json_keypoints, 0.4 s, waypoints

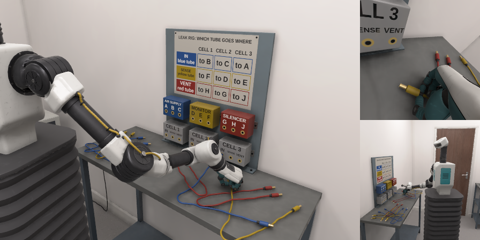R 404 -642 -5, 20 7 -98, 33 -95 0, 0, tips 18 36 105, 19 55 107, 7 44 69, -9 40 61, -21 40 55. Base. Camera -532 -795 636, 87 35 -36, 38 -93 1
{"arm": {"points": [380.5, -650.3, 112.1, 400.9, -632.5, -5.3, 407.4, -651.4, -5.3], "thumb": [17.8, 35.7, 105.4], "index": [19.1, 54.8, 107.1], "middle": [6.5, 43.5, 68.8], "ring": [-9.4, 39.8, 60.9], "little": [-20.6, 39.7, 55.0]}, "base": [0.0, 0.0, 0.000]}

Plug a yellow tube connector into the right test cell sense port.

{"arm": {"points": [381.6, -649.4, 125.4, 401.8, -631.1, 8.0, 408.6, -650.9, 8.0], "thumb": [18.7, 43.6, 101.6], "index": [20.8, 46.8, 103.4], "middle": [6.5, 43.6, 63.8], "ring": [-9.9, 40.8, 57.0], "little": [-20.8, 40.1, 52.4]}, "base": [-0.1, -0.1, 0.000]}
